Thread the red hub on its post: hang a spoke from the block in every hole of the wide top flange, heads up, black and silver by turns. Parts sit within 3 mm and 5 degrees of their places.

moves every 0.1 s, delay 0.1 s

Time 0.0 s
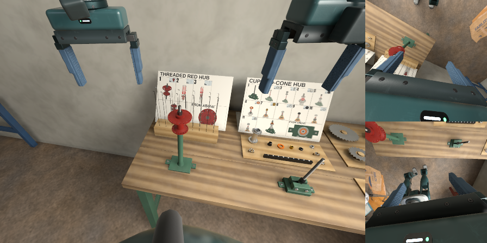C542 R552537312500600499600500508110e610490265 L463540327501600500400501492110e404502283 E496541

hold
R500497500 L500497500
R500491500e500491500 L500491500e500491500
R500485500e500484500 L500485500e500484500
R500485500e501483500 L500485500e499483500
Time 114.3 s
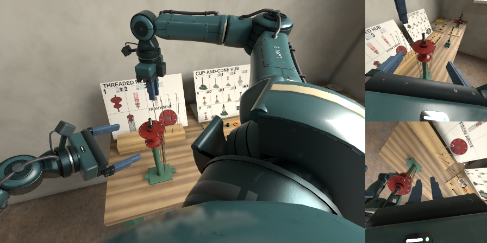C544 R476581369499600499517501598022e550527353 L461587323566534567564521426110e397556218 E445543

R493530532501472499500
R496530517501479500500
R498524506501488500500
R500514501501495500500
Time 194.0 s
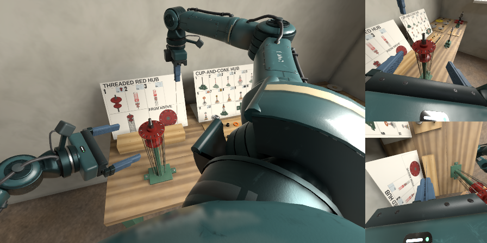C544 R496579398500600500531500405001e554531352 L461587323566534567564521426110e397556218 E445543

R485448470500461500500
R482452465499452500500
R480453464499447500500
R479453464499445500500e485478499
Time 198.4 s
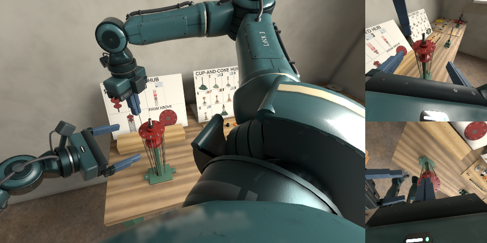C544 R466585343504600499544500590001e538521354 L461587323566534567564521426110e397556218 E445543

R500518500
R501508500
hold
R500500500
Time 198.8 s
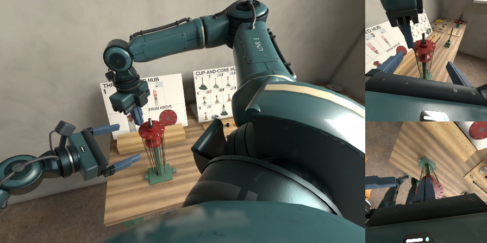C544 R466591343503600499544500590001e537522354 L461587323566534567564521426110e397556218 E445543

hold
hold
R500500500500500500521
hold
hold
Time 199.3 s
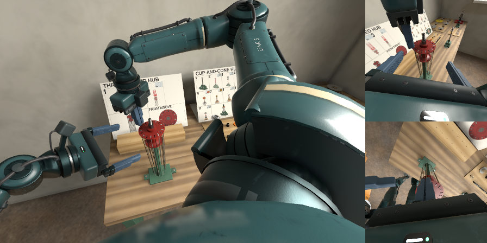C544 R466591343503600499544500590005e537522354 L461587323566534567564521426110e397556218 E445543

hold
hold
hold
R500496500
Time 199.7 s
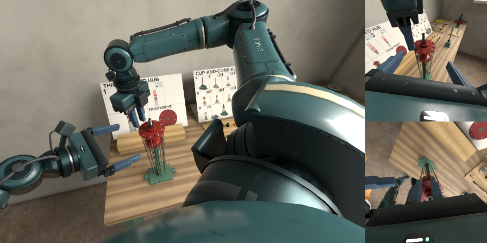C544 R466591343503600499544500590022e537522354 L461587323566534567564521426110e397556218 E445543

R500488500
R500476500
R501463500
R509455499 L497497498
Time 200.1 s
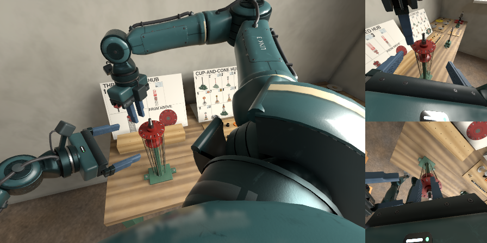C544 R466584343503600499544500590022e538521354 L461587323566534567564521426110e397556218 E445543

R522454498e523492494 L493493494
R534460497 L489487489
R543470497 L485482484
R545479497 L482480482
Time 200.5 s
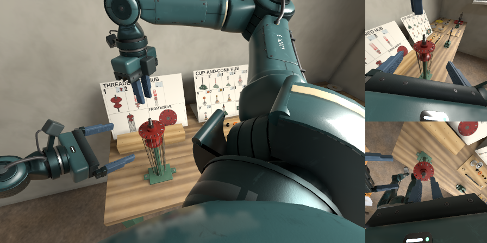C544 R479564342503600499544500590022e551520351 L457582318566534567564521426110e394552213 E445543

R539485497 L482479482
R529489498 L485482485e493487483
R520493499 L489487489
R512497499 L494493494
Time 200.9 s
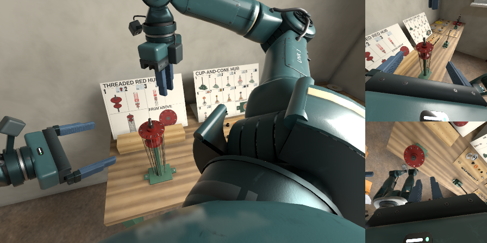C544 R492559342503600499544500590022e560526349 L451575312566534567564522426110e391548206 E445543

R505499500
L499500499
hold
L500500500
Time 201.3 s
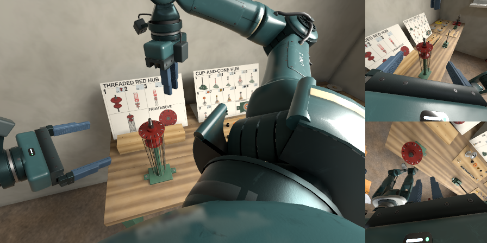C544 R494559341503600499544500590022e563528348 L450574311566534567564521426110e390547204 E445543

hold
hold
hold
hold
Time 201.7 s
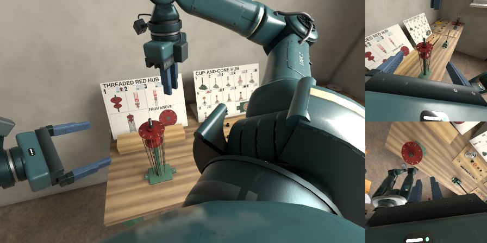C544 R494559341503600499544500590022e562528348 L450574311566534567564521426110e390547204 E445543

hold
hold
hold
hold
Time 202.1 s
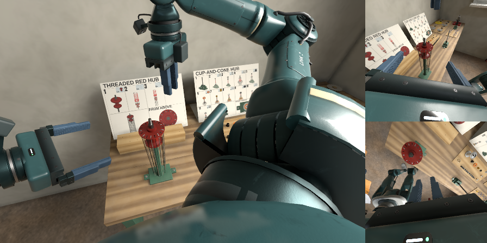C544 R494559342503600499544500590022e562528348 L450574311566534567564521426110e390547204 E445543

done
